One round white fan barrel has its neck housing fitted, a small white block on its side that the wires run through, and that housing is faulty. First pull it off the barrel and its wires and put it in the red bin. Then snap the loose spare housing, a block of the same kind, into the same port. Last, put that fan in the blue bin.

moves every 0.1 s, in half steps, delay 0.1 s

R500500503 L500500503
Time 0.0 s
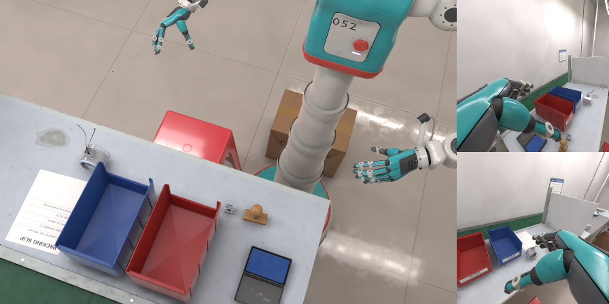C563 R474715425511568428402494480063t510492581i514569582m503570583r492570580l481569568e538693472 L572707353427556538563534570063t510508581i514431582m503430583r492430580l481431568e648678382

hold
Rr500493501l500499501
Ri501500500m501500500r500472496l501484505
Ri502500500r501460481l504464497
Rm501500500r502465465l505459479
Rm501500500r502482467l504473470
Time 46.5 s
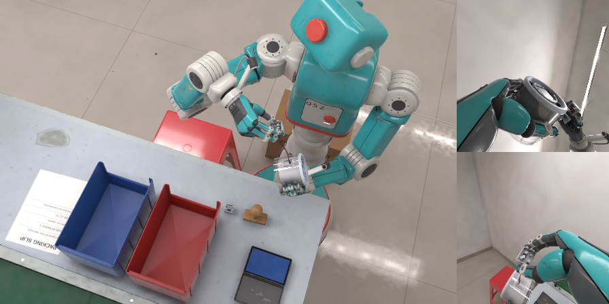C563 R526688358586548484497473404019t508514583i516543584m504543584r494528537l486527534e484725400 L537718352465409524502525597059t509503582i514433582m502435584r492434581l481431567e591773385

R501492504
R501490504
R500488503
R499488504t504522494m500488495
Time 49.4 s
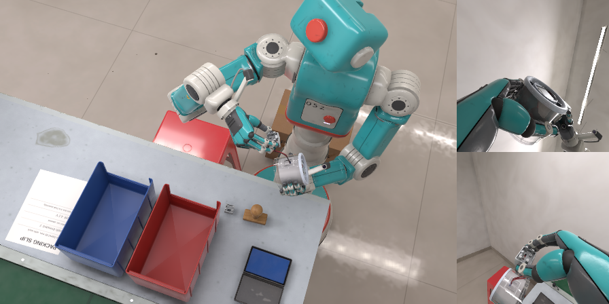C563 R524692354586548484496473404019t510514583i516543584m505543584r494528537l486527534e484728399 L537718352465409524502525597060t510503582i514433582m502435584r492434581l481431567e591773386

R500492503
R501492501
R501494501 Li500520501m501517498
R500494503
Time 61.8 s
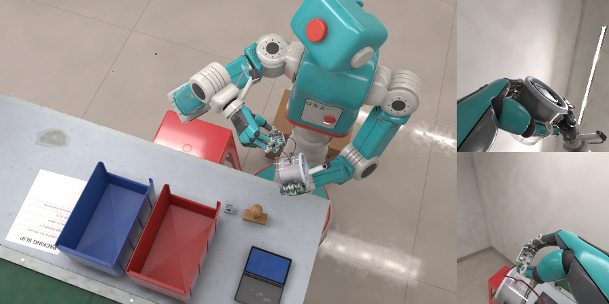C563 R528693355586548484496474404019t508515583i516543584m505544584r494528537l486527534e485728399 L537718352465409524502525597059t511504582i514433582m502435584r491435581l481431567e591773386

hold
hold
hold
Rt505522493
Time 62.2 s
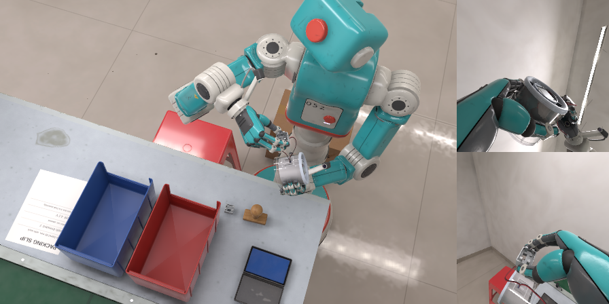C563 R529692355587547484496474404019t508515583i516543584m505544584r494528537l486527534e485728399 L537718352465409524502525597059t510504582i514434582m502436584r491435581l481431567e591773386

R501498501
R501494501
R500490503 Lt499459493r501508501
R501488504
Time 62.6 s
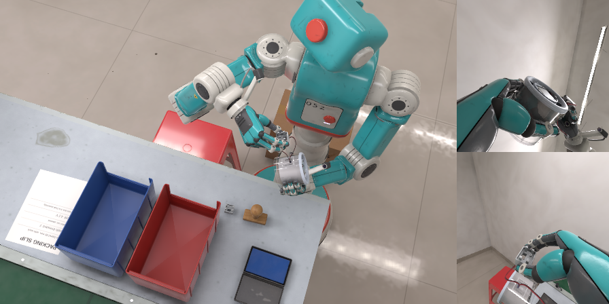C563 R529692355586547484496474404019t510514583i516543584m505543584r494528537l486527534e485727398 L537718352465409524502525597059t511504582i514433582m502435584r491435581l481431567e591773386

R501490504
R503490503
R501492501
R501492501
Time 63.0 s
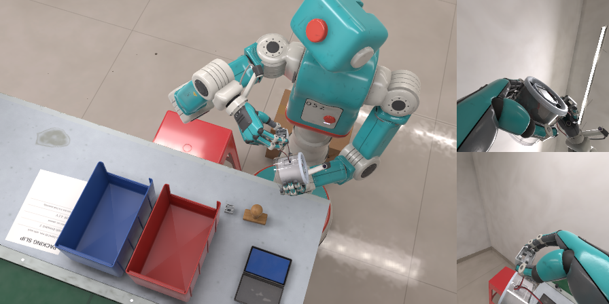C563 R528690355586547484496473404019t510514583i516543584m505543584r494528537l486527534e485726398 L537718352465409524502525597059t508503581i514434582m503435584r492435581l481431567e591773386

R501492504
R501492504t501522493
R503492503
R501492501 Lt503459494
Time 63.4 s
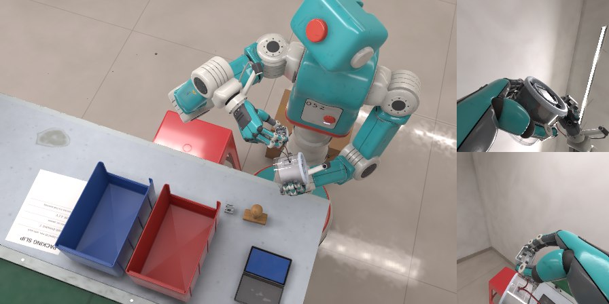C563 R528688355586547484496474404019t510514583i516543584m505543584r494528537l486527534e485724398 L537718352465409524502525597059t508503581i514434582m503435584r492434581l481431567e591773386

R501492501
R503492503
R503492503
R501490504
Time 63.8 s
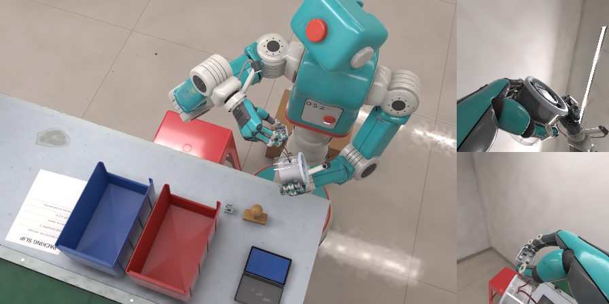C563 R527687355586547484496474404019t509514583i516543584m505543584r494528537l486527534e485724397 L537718352465409524502525597059t509504582i514434582m503435584r492435581l481431567e591773386

R500490503
R500488503
R500488503
R501488504
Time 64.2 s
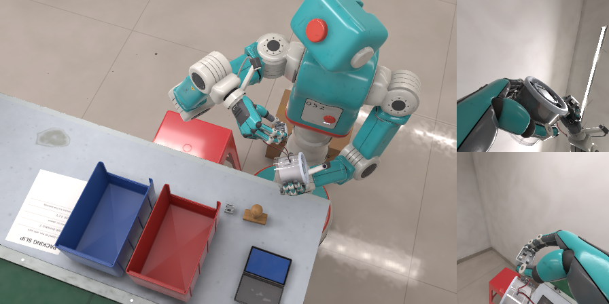C563 R527685355586547484496474404019t509514583i516543584m505543584r494528537l486527534e486721397 L537718352465409524502525597059t509504582i514434582m503435584r492435582l481431567e591773386

R503488503
R501488501
R501490501
hold
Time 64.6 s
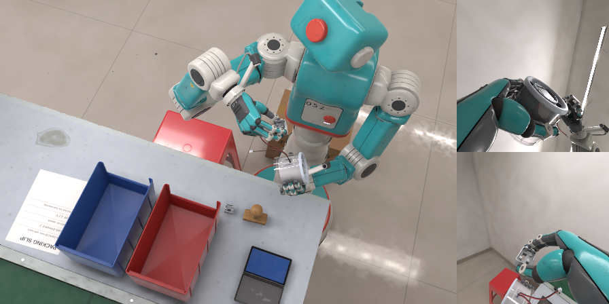C563 R526683356586547484496474404019t509514583i516543584m505543584r494528537l486527534e486720397 L537718352465409524502525597059t510504582i514434582m503435584r492435582l481431567e591773386

R503498503
hold
hold
hold
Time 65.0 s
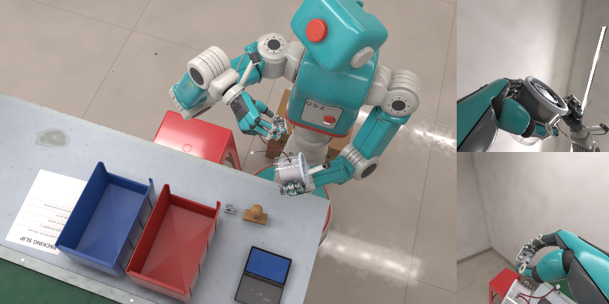C563 R526682356586547484496474404019t509514583i516543584m505543584r494528537l486527534e486720397 L537718352465409524502525597059t510504582i514434582m503435584r492435582l481431567e591773386

hold
hold
hold
hold
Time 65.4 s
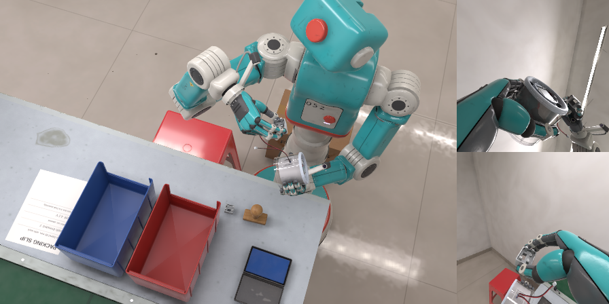C563 R526682356586547484496474404019t509514583i516543584m505543584r494528537l486527534e486720397 L537718352465409524502525597059t509504582i514434582m503435584r492435582l481431567e591773386

hold
hold
hold
hold
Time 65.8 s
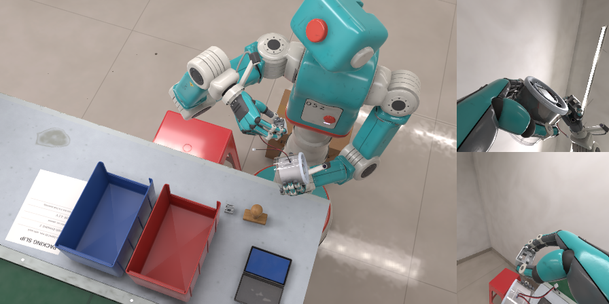C563 R526682356586547484496474404019t509514583i516543584m505543584r494528537l486527534e486720397 L537718352465409524502525597059t510504582i514434582m503435584r492435582l481431567e591773386

hold
R494492494492506506500
R484486485483514512500
R476480476473522516500
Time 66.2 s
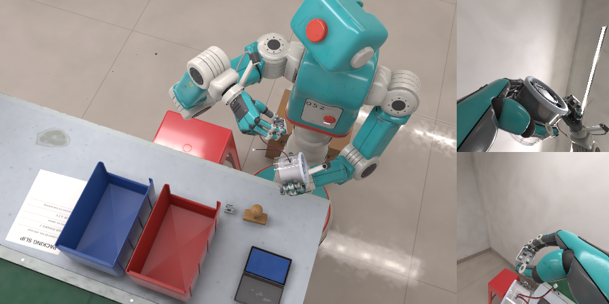C563 R526682355586548481495472404019t509514583i516543584m505543584r494528537l486527534e486719397 L537718352465409524502525597059t510504582i514434582m503435584r492435582l481431567e591773386

R470476471468528519500t503521494i499491498
R464472465464532521500m499489495
R461472463459532522500
R461470463458534523500t502520494
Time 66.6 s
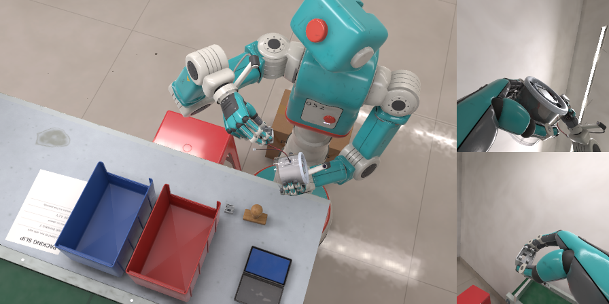C563 R517676347571551451481447417019t510514583i517543584m505543584r494528537l486527534e486717397 L537718352465409524502525597059t509504582i514434582m503435584r492435582l481431567e591773386

R463472464461534523500t502522493i498490497
R465472470462534525500t503524492m499488495
R468472475464532529500t502520494i498491497m499490495
R471472484467532535500
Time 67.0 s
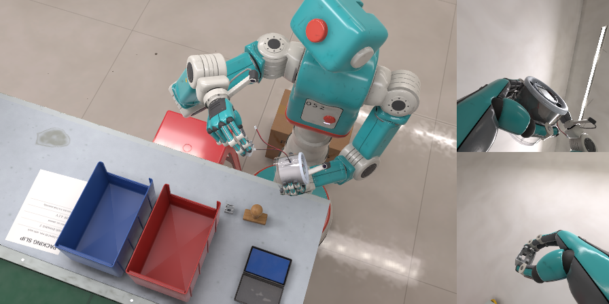C563 R509671339551544426476425438019t510514583i517543584m505543584r494528537l486527534e486718397 L537718352465409524502525597059t510504582i514434582m503435584r492435582l481431567e591773386

R474474492468532539500
R476474499470530540500m499490496
R477474500471530539500
R479474499471530539500
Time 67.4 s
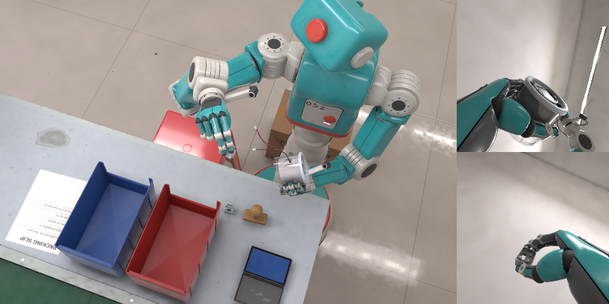C563 R502666336522534408487408463019t510514583i516543584m505543583r494528537l486527534e486717397 L537718352465409524502525597059t510504582i514434582m503435584r492435582l481431567e591773386

R480476498472530540500
R480478498472530540500
R482478499474530542500
R490480502475528543500
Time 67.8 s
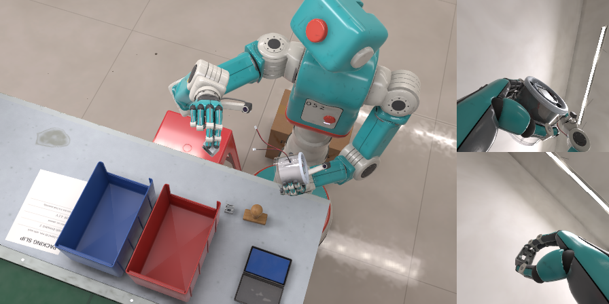C563 R496660335490513401511402486019t510514583i516543584m504543583r494528537l486527534e486718397 L537718352465409524502525597059t509504582i514434582m503435584r492435582l481431567e591773386

R500486506478528546500
R506490508480526547500
R510490510480526547500
R511492508483526547500
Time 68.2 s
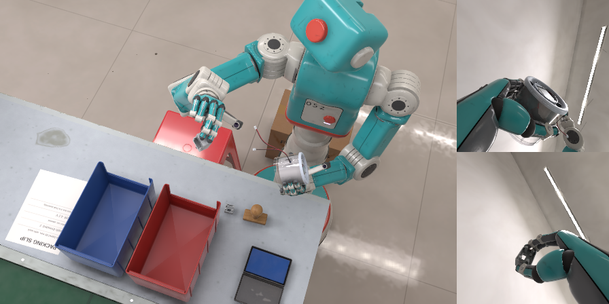C563 R494656336470490405541409496019t510514583i516543584m504543583r494528537l486527534e485719398 L537718352465409524502525597059t510504582i514434582m503436584r492435582l481431567e591773386

R511492508483526547500
R510492510483526547500
R510492510483526547500
R511494508484524548500
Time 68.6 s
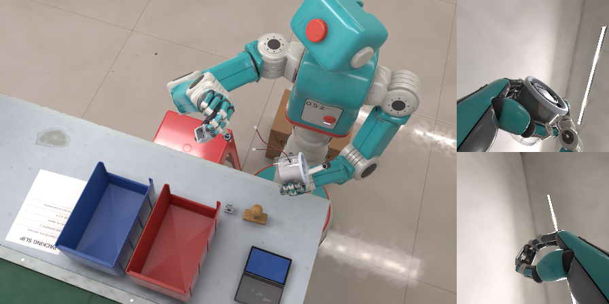C563 R495654338460466415569427497019t510514583i516543584m504543583r494528537l486527534e484719400 L537718352465409524502525597059t510504582i514434582m503435584r492435582l481431567e591773386

R514498508483524550500
R520508505484522551500
R526518502487522551500 Lt503459494i500520501r499508501
R527524501490520551500
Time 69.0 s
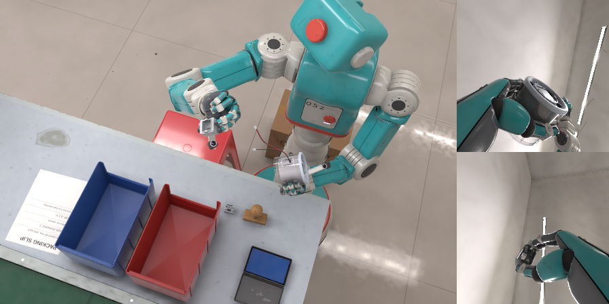C563 R498654339462444426587452492019t510514583i516543584m504543583r494528537l486527534e483719401 L537718352465409524502525597059t509504582i514434582m503435584r492435582l481431567e591773386

R530526501490520551500
R530526501488520553500
R530526501488520553500
R528524499488520553500
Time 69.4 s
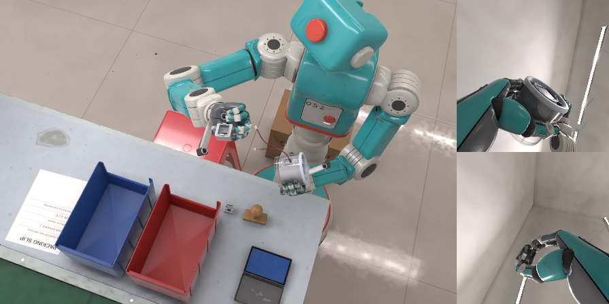C563 R504660339479425438597490479019t510514583i516543584m504543583r494528537l486527534e482720404 L537718352465409524502525597059t512504582i514434582m503436584r491435582l481431567e591773386

R528526499490520554500 Lt500459494r501507500
R527530501490518554500
R525534500491518553500
R523544497493516554500
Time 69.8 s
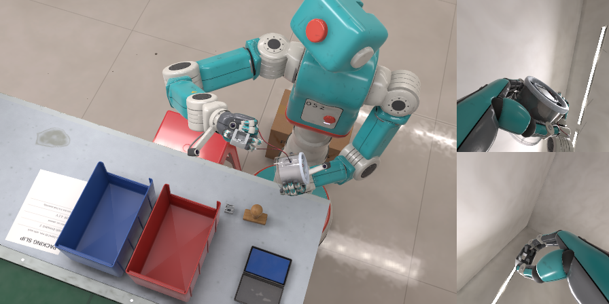C563 R510666339502416446591524465019t510514583i516543584m504543583r494528537l486527534e480719407 L537718352465409524502525597059t511504582i514434582m503435584r492435581l481431567e591773386

R518554495495514557500 Lt499459493r501509501
R514560494498512557500t501520494
R514562494498510557500
R515562493497510555500
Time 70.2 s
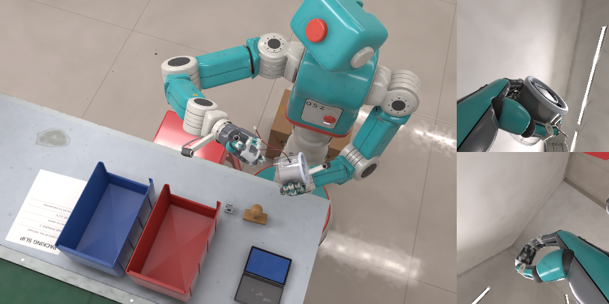C563 R513677338530420448570555455019t509514583i516543584m504543583r494528537l486527534e479719410 L537718352465409524502525597059t510503582i514434582m503435584r492435581l481431567e591773386

R515562493497510555500
R514562494498512557500
R514562494498512557500
R510564496498510557500
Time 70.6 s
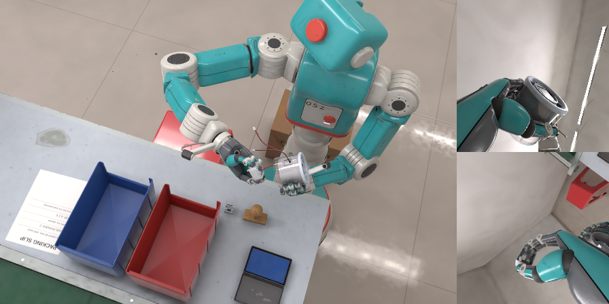C563 R516691336555436447539577449019t509514583i516543584m504543584r494528537l486527534e479719412 L537718352465409524502525597059t509503582i514434582m503435584r492435581l481431567e591773386

R503566497501508557500
R494570500505506558500
R483572503510506556500
R479574505510504556500
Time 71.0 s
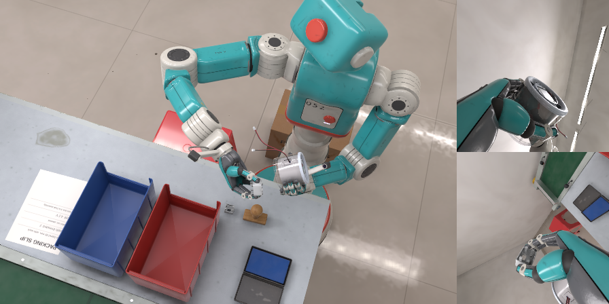C563 R516707335573464443503586449019t508514583i516543584m504543584r494528537l486527534e478718415 L537718352465409524502525597059t508504581i514434582m503435584r492435581l481431567e591773386

R477574506510504556500t503522493i498490497
R477574506510504556500t503520494i498491497 Lt503459494r500509501
R479574505511504555500
R479574505512504556500
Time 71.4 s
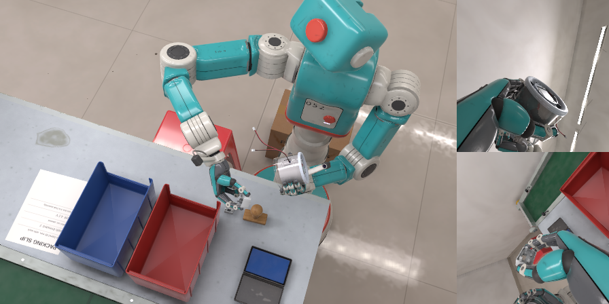C563 R511721335579494439471584454019t508515583i516543584m504544584r494528537l486527534e478718417 L537718352465409524502525597059t509504581i514434582m503435584r492435581l481431567e591773386

R476574505512504556500e503496494
R470570510514504555500
R466564518517506555500
R458556523521506553500
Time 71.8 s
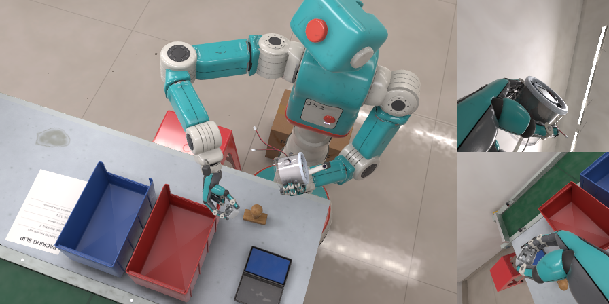C563 R504740337571535439435566463019t509514583i516543584m504543584r494528537l486527534e478718417 L537718352465409524502525597059t510504582i514434582m503435584r492435581l481431567e591773386

R457548528522504549500
R472530520516504532500
R492510509
hold
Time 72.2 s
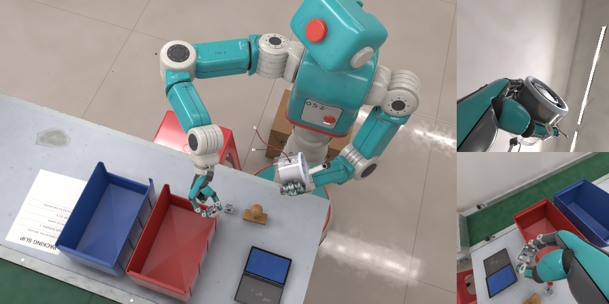C563 R496749341555560442417549472019t509514583i516543584m504543584r494528537l486527534e477718418 L537718352465409524502525597059t510504582i514434582m503435584r492435581l481431567e591773386

hold
hold
hold
hold
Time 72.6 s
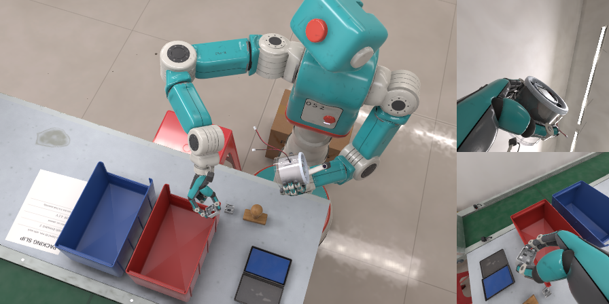C563 R496749341555560442417549472019t509514583i516543584m504543584r494528537l486527534e477718418 L537718352465409524502525597059t510504582i514434582m503436584r492435581l481431567e591773386

R482520513510502521500
R461540526519504541500
R452548529524504548500
R457546528523504545500
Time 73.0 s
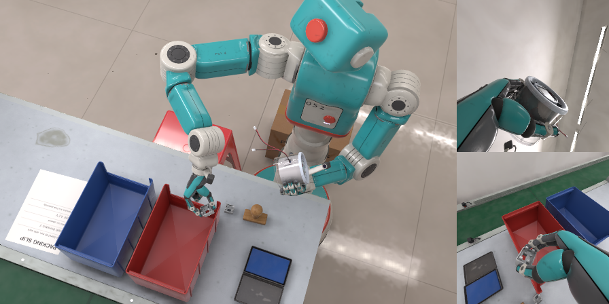C563 R492753343545571446411538476019t509514583i516543584m504543584r494528537l486527534e477719418 L537718352465409524502525597059t510504582i514434582m503435584r492435581l481431567e591773386

R464538523521504539500
R471532519515504534500
R476526516512504528500
R482520513510504521500e501496487
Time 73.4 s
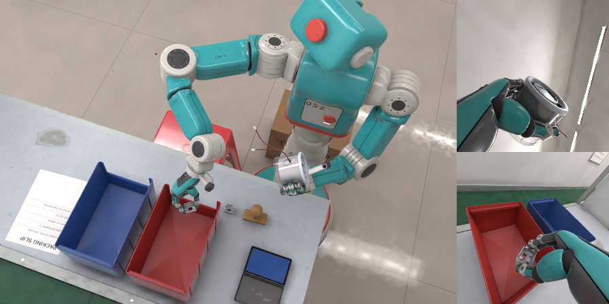C563 R482763348518588457402512482019t509514583i516543584m504543584r494528537l486527534e477721417 L537718352465409524502525597059t510504582i514434582m503435584r492435581l481431567e591773386

R492510509506502511500e503498491
Re501500493
hold
hold
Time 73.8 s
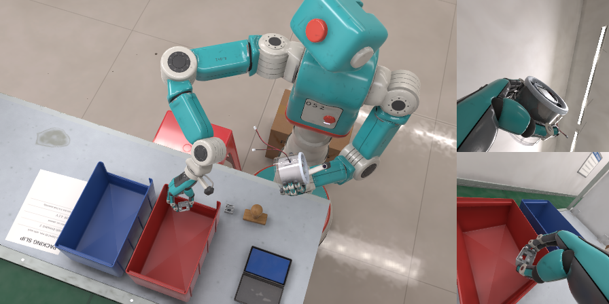C563 R479766350511591460401505484019t509514583i516543584m504543584r494528537l486527534e478720416 L537718352465409524502525597059t510504582i514434582m503436584r492435581l481431567e591773385

hold
R501522499
R499546496
R497564494
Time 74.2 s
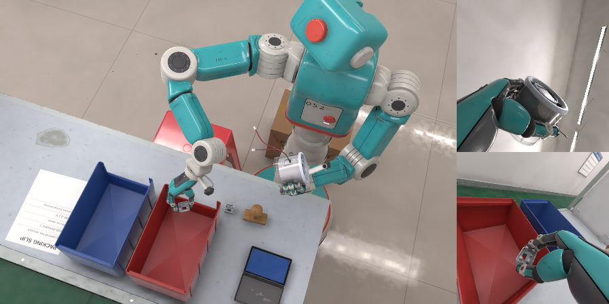C563 R479767349511591460401505484019t509514583i516543584m504543584r494528537l486527534e478721415 L537718352465409524502525597059t510504582i514434582m503435584r492435581l481431567e591773385

R496574493
R494582492
R496582490 L503498503
R497574492t503522493
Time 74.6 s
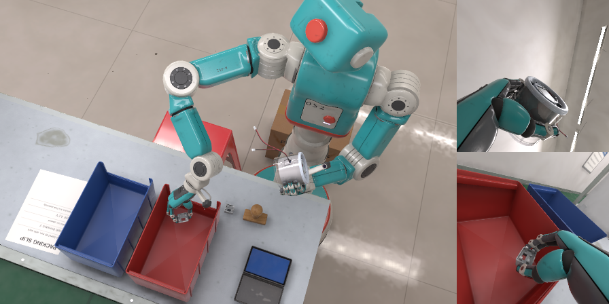C563 R478783347511591460401505484019t509514583i516543584m504543584r494528537l486527534e479727411 L537718352465409524502525597059t510504582i514434582m503435584r492435581l481431567e591773385

R497564494t503523492i499489497m499488495
R497552497t503522493i499490497m499489495
R499540499t503520494i499491498m499490496
R501522499m500490496
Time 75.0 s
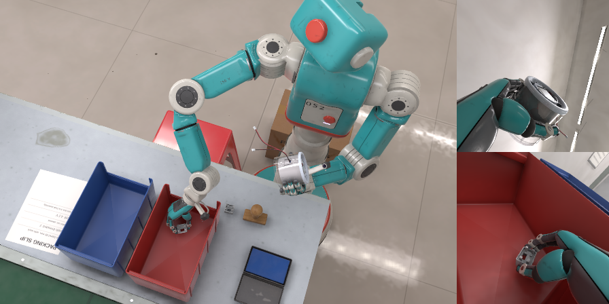C563 R477797346511591460401505484019t509515583i516543584m504543584r494528537l486527534e482734406 L537718352465409524502525597059t510504582i514434582m503436584r492435581l481431567e590774386

hold
Ri498490497
hold
hold
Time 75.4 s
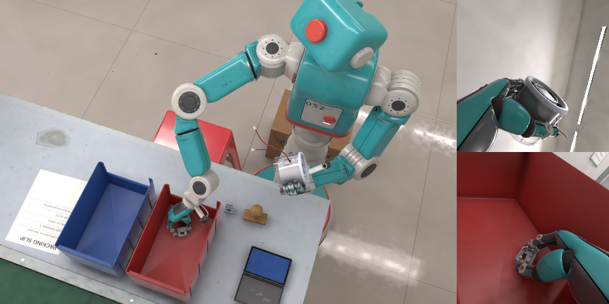C563 R477800345511591460401505484019t509515583i516544584m504543584r494528537l486527534e483736405 L537718352465409524502525597059t510504582i514434582m503435584r492435581l481431567e590774386

hold
hold
Rt501515496i499493498m500492497
Rt500505499i500498499m500497499
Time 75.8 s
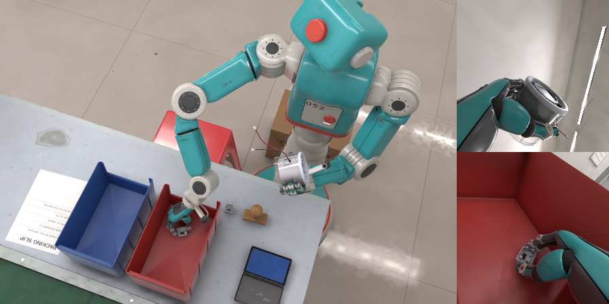C563 R477800345511591460401505484019t509515583i516544584m504543584r494528537l486527534e483736405 L537718352465409524502525597059t510504582i514434582m503435584r492435581l481431567e590774386

Rt500499500i500501500m500501500
Rt500497500i500503500m500503500
Rt500495500i499505500m500505500
Rt501491499i499512499m500511499r500499503l500500502
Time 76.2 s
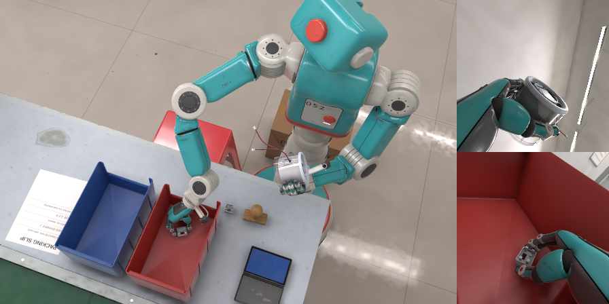C563 R476800345511591460401505484023t509512583i516545584m504545584r494528537l486527534e483736405 L537718352465409524502525597059t510504582i514434582m503436584r492435581l481431567e590774386

Rt501495499i500509499m500509499r500499502l500499502
Rt501498499i500505499m500505499r500499504l500500503
Rt500501500l500499503
Rt500502500i500499500l500500502
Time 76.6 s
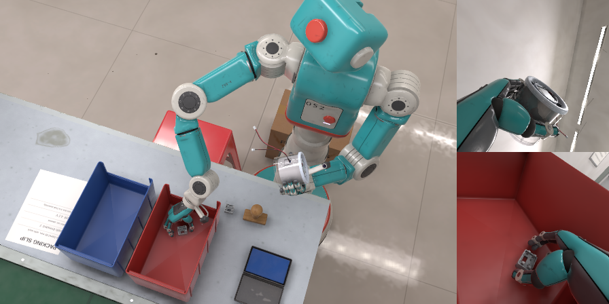C563 R476800345511591460401505484038t510506582i516555583m504554583r494527540l486527536e483736405 L537718352465409524502525597059t510504582i514434582m503435584r492435581l481431567e590774386

Rr500499503l500499502
Rt500501500
hold
hold
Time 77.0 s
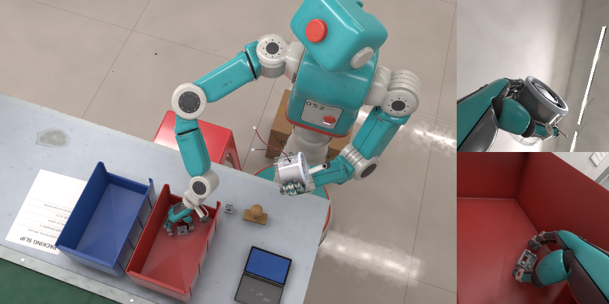C563 R476800345511591460401505484036t510508582i516554583m504554583r494526543l485526539e483736405 L537718352465409524502525597059t510504582i514434582m503435584r492435581l481431567e590774386

R504476504l501500501 Lt500458494i499521501r501508501
R506452508
R509432511e486460514
R510418513
